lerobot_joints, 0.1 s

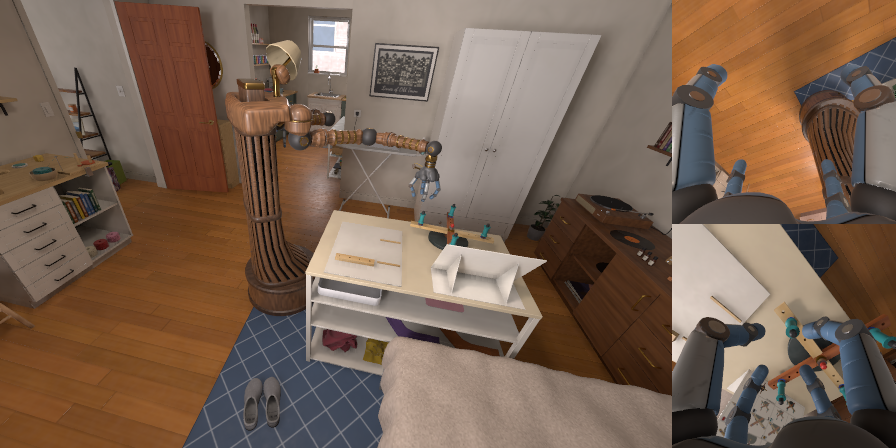R joints -4 87 86 74 -86 -93 -32, 705 -609 1081, 0 0 -100, 80 -60 0, 79, tips 0 -49 179, 49 0 179, 0 49 179, -49 0 179. L joints 6 86 86 129 -90 -95 27, 249 664 1078, 0 0 -100, 95 -31 0, 195, tips 0 110 179, 110 0 179, 0 -110 179, -110 0 179. Torso joints 370. Base. Camera -456 -1722 1790, 40 75 -53, 90 -44 6
{"right_j1.pos": -3.9, "right_j2.pos": 87.4, "right_j3.pos": 86.4, "right_j4.pos": 73.5, "right_j5.pos": -86.4, "right_j6.pos": -93.3, "right_j7.pos": -32.4, "right_grip.pos": 40, "right_thumb_x.pos": 0.0, "right_thumb_y.pos": -49.4, "right_thumb_z.pos": 178.9, "right_index_x.pos": 49.1, "right_index_y.pos": -0.4, "right_index_z.pos": 179.3, "right_middle_x.pos": 0.2, "right_middle_y.pos": 49.1, "right_middle_z.pos": 179.3, "right_ring_x.pos": -49.2, "right_ring_y.pos": -0.2, "right_ring_z.pos": 179.2, "left_j1.pos": 6.2, "left_j2.pos": 86.3, "left_j3.pos": 85.9, "left_j4.pos": 129.1, "left_j5.pos": -89.5, "left_j6.pos": -94.8, "left_j7.pos": 26.9, "left_grip.pos": 100, "left_thumb_x.pos": 0.0, "left_thumb_y.pos": 109.7, "left_thumb_z.pos": 178.8, "left_index_x.pos": 109.8, "left_index_y.pos": 0.0, "left_index_z.pos": 178.8, "left_middle_x.pos": 0.0, "left_middle_y.pos": -109.8, "left_middle_z.pos": 178.8, "left_ring_x.pos": -109.8, "left_ring_y.pos": 0.0, "left_ring_z.pos": 178.8, "t1.pos": 370.0, "forward.pos": 0.0, "left.pos": 0.0, "turn_left.pos": 0.0}

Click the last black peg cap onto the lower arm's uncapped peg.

{"right_j1.pos": -6.7, "right_j2.pos": 89.2, "right_j3.pos": 85.5, "right_j4.pos": 79.7, "right_j5.pos": -88.7, "right_j6.pos": -95.1, "right_j7.pos": -35.8, "right_grip.pos": 41, "right_thumb_x.pos": 0.0, "right_thumb_y.pos": -49.6, "right_thumb_z.pos": 178.9, "right_index_x.pos": 49.5, "right_index_y.pos": -0.4, "right_index_z.pos": 179.2, "right_middle_x.pos": 0.2, "right_middle_y.pos": 49.4, "right_middle_z.pos": 179.4, "right_ring_x.pos": -49.6, "right_ring_y.pos": -0.2, "right_ring_z.pos": 179.2, "left_j1.pos": 6.1, "left_j2.pos": 86.5, "left_j3.pos": 85.5, "left_j4.pos": 129.1, "left_j5.pos": -89.9, "left_j6.pos": -95.0, "left_j7.pos": 27.0, "left_grip.pos": 100, "left_thumb_x.pos": 0.0, "left_thumb_y.pos": 109.7, "left_thumb_z.pos": 178.8, "left_index_x.pos": 109.8, "left_index_y.pos": 0.0, "left_index_z.pos": 178.8, "left_middle_x.pos": 0.0, "left_middle_y.pos": -109.8, "left_middle_z.pos": 178.8, "left_ring_x.pos": -109.8, "left_ring_y.pos": 0.0, "left_ring_z.pos": 178.8, "t1.pos": 367.3, "forward.pos": -0.1, "left.pos": 0.0, "turn_left.pos": 0.0}
